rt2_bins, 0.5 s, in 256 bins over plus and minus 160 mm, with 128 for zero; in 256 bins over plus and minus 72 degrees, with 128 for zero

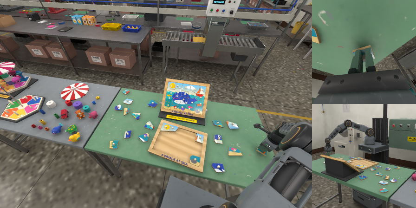R 552 -265 45, 0 0 -100, 84 -54 0, 11. Base. Camera 13 197 776, 63 26 -74, 38 -92 0

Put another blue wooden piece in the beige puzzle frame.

0 101 189 157 128 128 101 255 128 128 128
